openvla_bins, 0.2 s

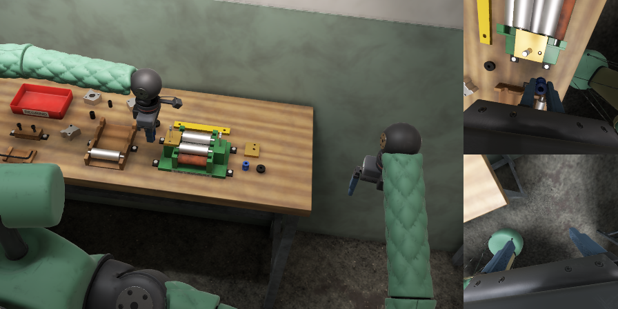R 369 107 1247, -6 65 76, 97 23 -12, 110. L -250 -60 1494, -6 65 76, -12 75 -65, 21. Base. Camera 1228, 6 -65 -76

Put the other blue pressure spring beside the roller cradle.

128 128 128 128 128 128 255 111 154 145 128 128 128 0 128 128 128
